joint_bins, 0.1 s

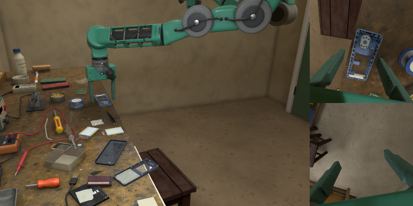R joints 25 -9 93 35 105 164 81, 444 -438 1006, 0 0 -100, 0 -100 0, 104. L joints 6 29 41 14 148 102 95, 610 306 767, -1 0 -100, 73 69 0, 75. Torso joints 422. Base. Camera 32 1178 1160, 35 -86 -37, -93 -37 0

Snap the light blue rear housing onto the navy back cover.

128 128 128 128 128 128 128 255 128 128 128 128 128 128 128 86 128 128 128 128
